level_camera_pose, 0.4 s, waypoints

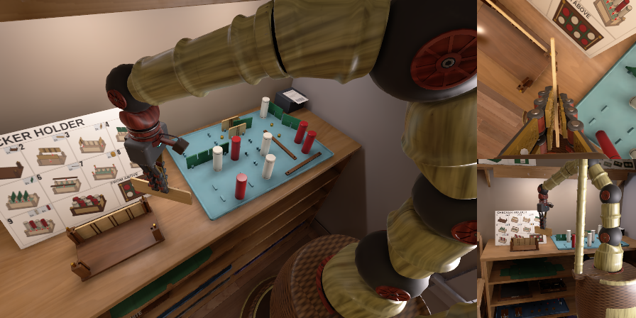R -173 488 366, 0 100 1, 25 -1 97, 7. Base. Camera 1458, 5 72 69, 100 -7 0
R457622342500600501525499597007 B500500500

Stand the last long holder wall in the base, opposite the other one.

R446622326500600500473500596000
